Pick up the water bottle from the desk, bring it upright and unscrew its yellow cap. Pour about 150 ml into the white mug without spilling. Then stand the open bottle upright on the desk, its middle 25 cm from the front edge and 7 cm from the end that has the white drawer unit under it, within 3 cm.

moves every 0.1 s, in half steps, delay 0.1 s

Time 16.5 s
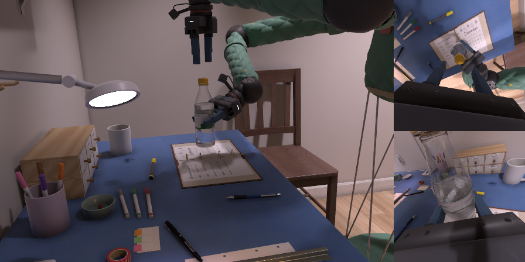C517 R498569500419534451448500586058e550509645 L503524502500600500551500586061e571489398

hold
R502496498 L504498498500502500494
L504504498500506500500
L502510498500512500500
L502518498500518502500
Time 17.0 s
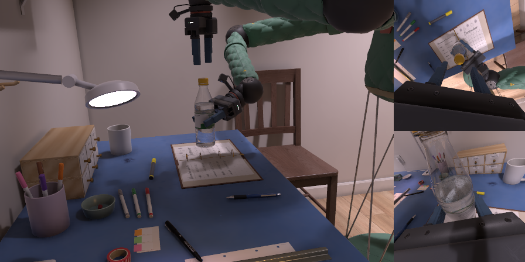C517 R498569500419534451448500586058e549509645 L503525502500600500554500584055e571489398

L502524500500520502500
L502526500500522500500
L502528500500522500500e497518506
L502532498500514500500e497518506
L504532498500508500500e497520506
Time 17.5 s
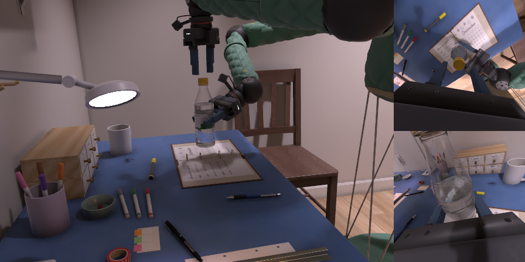C517 R498569500419534451448500586058e549509645 L503534502500600499569500572055e571493397

L504524498
L502510500502500500460
L502502500500500500460
L504500498500500500460
L504498498500500502460
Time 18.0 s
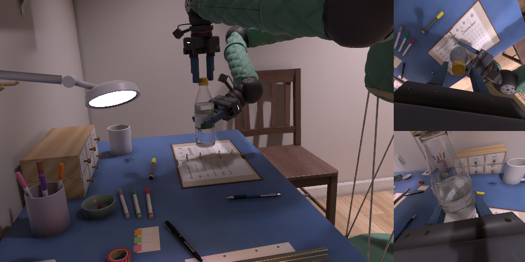C517 R498569500419534451448500586058e549509645 L503538503500600499570500571041e571495397

L502498498500500500469
L502496498500500500500
hold
hold
hold
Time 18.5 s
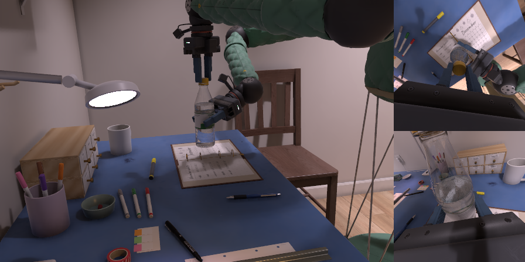C517 R498569500419534451448500586058e549509645 L503538502500600500570500571030e571495397

L502498498500478500500
L502498498500452500500
L502496500500426502500
L504496500500404502500e497508506
L504496498500394500500
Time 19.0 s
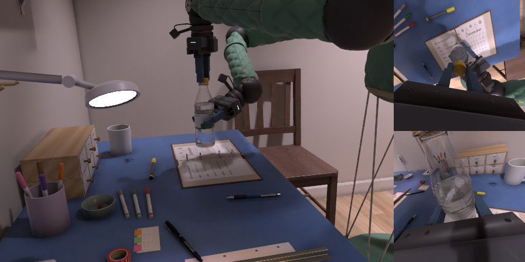C517 R498569500420533451448500585058e550509645 L503538503500600500525501597030e571496397

L502496498500396500500
L502498498500394500500
L502496498500398500500e497508506
L502496498500398500500
L504496498500396500500
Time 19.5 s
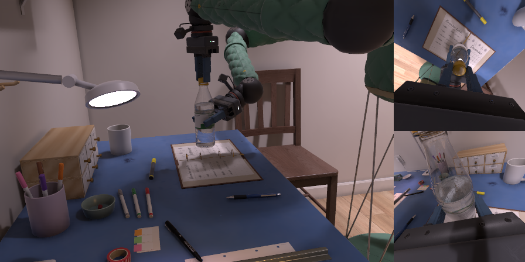C517 R498569500420534451448500586058e550509645 L503538502500600500433500575030e571498397

L504496498500394500500
L502496498500396500500e495514512
L502496500500396500500
L504496500500396500500e495508510
L504496498500396500500
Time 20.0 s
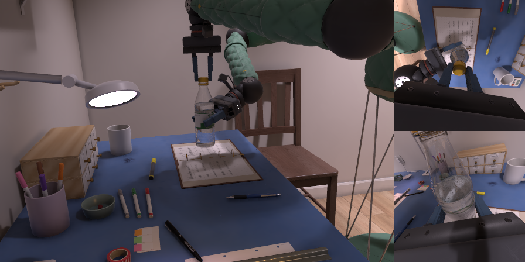C517 R498569500420534451448501586058e550509645 L503538503500600499401500485030e571500398

L502496498502396500500
L502496498502398500500
L502496498500398500500e495512512
L504496498500396500500
L504496500502394500500
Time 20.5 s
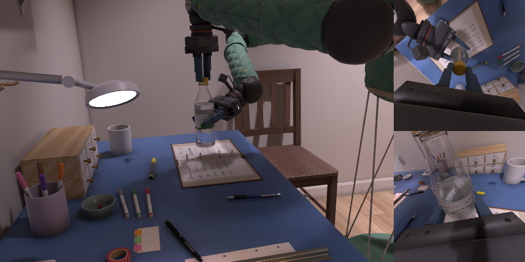C517 R498569500420534451448500586058e550509645 L503538502500600499459499409030e571502398

L502496498502396500500e497514508
L502496498500398500500
L502496498500396500500
L502496500502394500500e497518510
L502496498502396500500
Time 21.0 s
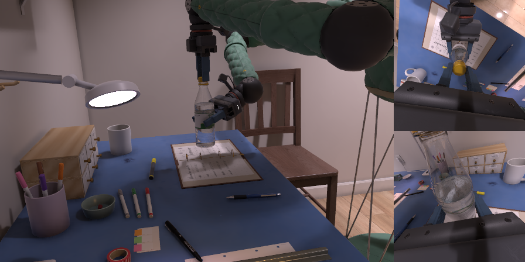C517 R498569500420534451448500586058e549509645 L503538502500600500555500416030e571505399

L504496498500398500500
L504496498500396500500e497516510
L502496500500400502500
L502496500500420502500e496484504
L504496498500442500500e496472500
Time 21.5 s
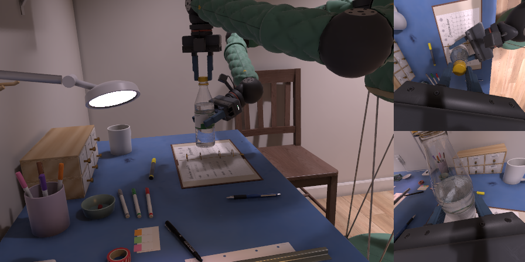C517 R498569500419534451448500586058e549509645 L503538503500600499599500486030e571508400

L502486498502470500500
L504484498502490500500
hold
L502494498
hold
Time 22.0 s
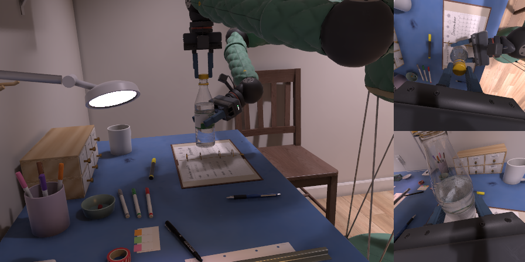C517 R498569500419534451448500586058e550509645 L503535503500600500600500506030e571503399

hold
hold
hold
hold
L502496500
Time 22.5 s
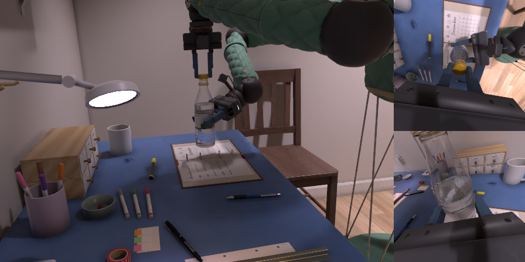C517 R498569500419534451448500586058e549509645 L503535503500600500600500506030e571503399

hold
hold
hold
L504486498
R502494502 L502476498
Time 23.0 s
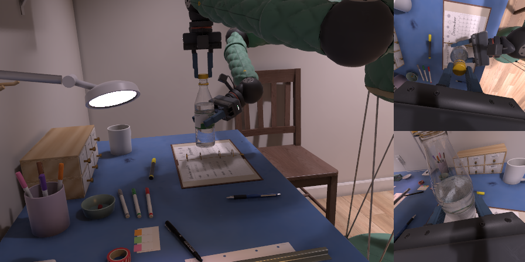C517 R498569500419534451448500586058e550509645 L503534503500600500600500506030e571503399

R490494515502504500500 L496468500502500502500
R474492534504508500500e503492508 L488466501504500504500
R459490550504512502500e506486515 L474482501509500507500e495500506
R449490563504516502500e508488519 L462504502513500511500e500514504
R440490574506518503500e512488523 L458518502513500513500e502528502
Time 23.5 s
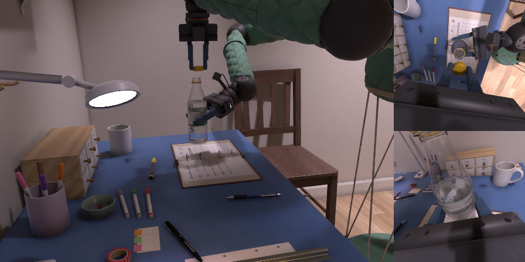C517 R491569508416534458454498589058e551507648 L498529503496600505600504506030e571500399

R433486583508520503500e512484523 L456522501513502513500e502530504
R433486583508520503500e510486519 L456522501515502512500
R433486585508522503500e508486517 L458522502515500512500
R431486585510522503500e506486515 L458522502515500514500
R429488585512520503500e505488511 L456520501515500514500
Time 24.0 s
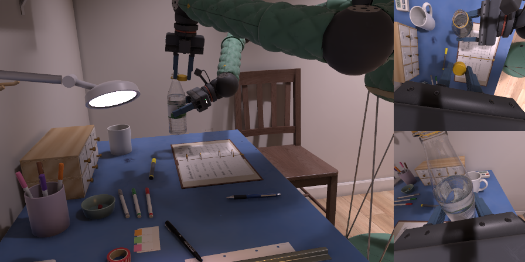C517 R470566534408534479474489596058e556500658 L484537504484597519599515506030e572508398

R429490581514518503500e502490504 L456522499513500513500
R427490579518518504500e495488493 L458522502513502513500
R422490576522516504500e488486483 L458520502515502514500
R420490572526514505500e484490476 L456522501515500514500
R425492561530512505500e479490468 L458520502515500514500
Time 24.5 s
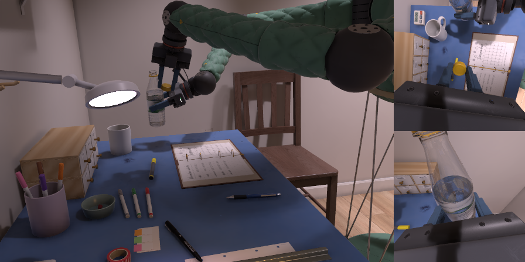C517 R448565556406533500490471595058e556496659 L471544505473591531596526508030e573516399

R428494551534508504500e474486459 L458520502513500511500
R434496535538504504500e471492451 L458520502513500511500
R441496524538502504500e471494449 L458518502515500514500
R446500518538500504500e468494440 L458520502515500514500
R452506513538500502500 L458522502515500514500
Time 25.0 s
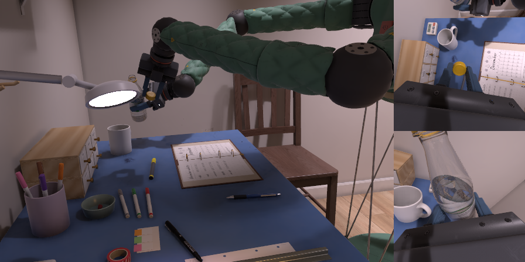C517 R429566567405527514495441580058e550491649 L458551506464583543593535512030e574524402

R461508506536500502500 L459516504513502513500
R468518503536500502500 L460522502513502513500
R474520497538500504500 L456518501515500514500
R481524492538500504500 L458520502515500512500
R487524491534500504500e481546448 L466516500513500511500
